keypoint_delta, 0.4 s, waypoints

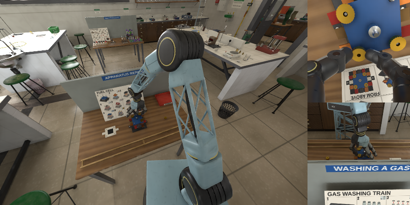R -130 750 572, 0 100 0, -100 0 -3, 19, tips 0 -22 175, 30 109 170, 0 20 177, -30 106 171. Camera 1643, 0 73 69, 100 0 0

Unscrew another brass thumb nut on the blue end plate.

R501499500496501523501501478t500498500i500504497m500501500r500505497
